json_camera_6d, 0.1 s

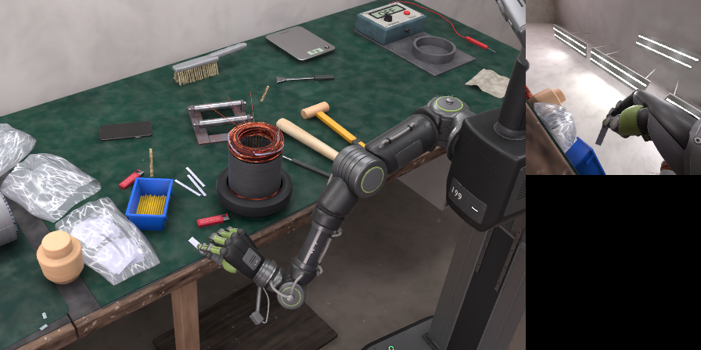R -126 162 1412, -84 -17 51, -27 -68 -68, 0, tips 25 46 112, 25 61 112, 6 50 71, -12 46 64, -26 44 58. Camera 1877, 3 -78 -63
{"arm": {"position": [-0.126, 0.162, 1.412], "rotation": [-0.466, 0.708, -0.531, -0.266, -0.685, -0.678], "gripper": 0.000, "thumb": [0.025, 0.046, 0.112], "index": [0.025, 0.061, 0.112], "middle": [0.006, 0.050, 0.071], "ring": [-0.012, 0.046, 0.064], "little": [-0.026, 0.044, 0.058]}}

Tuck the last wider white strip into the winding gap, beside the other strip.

{"arm": {"position": [-0.118, 0.145, 1.405], "rotation": [-0.406, 0.722, -0.560, -0.355, -0.689, -0.632], "gripper": 0.000, "thumb": [0.026, 0.054, 0.109], "index": [0.024, 0.055, 0.110], "middle": [0.006, 0.049, 0.071], "ring": [-0.012, 0.045, 0.063], "little": [-0.026, 0.044, 0.058]}}
